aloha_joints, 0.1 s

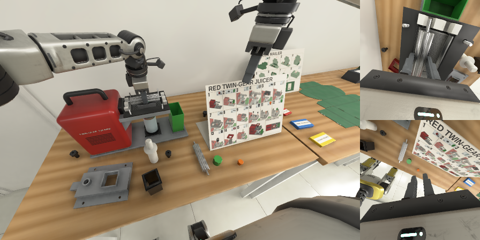R joints 127 63 -102 106 -68 106 5, 381 -300 356, -1 0 -100, 64 -77 0, 16. L joints 102 2 -107 57 -80 77 -36, 576 4 214, 19 1 -98, -98 0 -19, 30. Torso joints 436. Base. Head -16 45. Camera 119 -22 511, 68 -20 -71, -28 -96 0
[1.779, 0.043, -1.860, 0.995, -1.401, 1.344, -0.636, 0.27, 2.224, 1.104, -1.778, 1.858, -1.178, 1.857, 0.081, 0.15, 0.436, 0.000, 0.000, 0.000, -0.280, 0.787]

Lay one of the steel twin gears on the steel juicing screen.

[1.773, 0.044, -1.863, 1.000, -1.407, 1.336, -0.630, 0.18, 2.225, 1.105, -1.778, 1.860, -1.178, 1.857, 0.082, 0.15, 0.436, 0.000, 0.000, 0.001, -0.279, 0.787]
